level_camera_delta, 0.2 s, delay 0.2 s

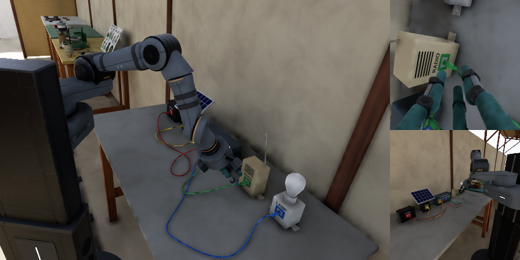R 186 600 750, 53 80 28, 5 30 -95, 30. Base. Camera 690, 3 48 88, 100 -7 0

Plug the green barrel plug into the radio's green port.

R449432470487497524500 B500500500
